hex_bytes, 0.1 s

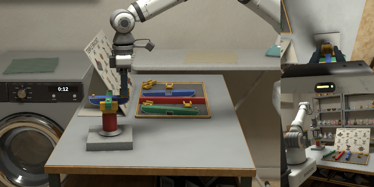R -61 464 1459, 0 100 0, 3 0 -100, 42. Base. Camera 648, -1 31 95, 100 2 0

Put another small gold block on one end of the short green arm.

7FF8007B6800800800939800800800
